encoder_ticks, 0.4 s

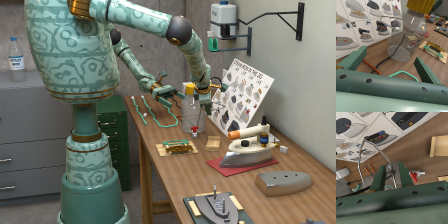R joints 76 24 -124 77 76 -21 -85, 505 -91 116, 32 41 -86, -25 -84 -49, 30. L joints 36 39 -92 71 -134 -35 21, 430 116 93, 53 -81 -26, -83 -55 1, 110. Torso joints 575. Base. Camera -76 -1739 691, 23 92 -32, 97 -24 -2
2914,2324,640,2928,2918,1807,1081,30,2460,2488,1005,2858,526,1652,2287,110,575,0,0,2048

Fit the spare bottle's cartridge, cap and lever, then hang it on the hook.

2898,2315,653,2904,2944,1806,1044,30,2460,2488,1005,2857,526,1651,2288,110,575,0,0,2048
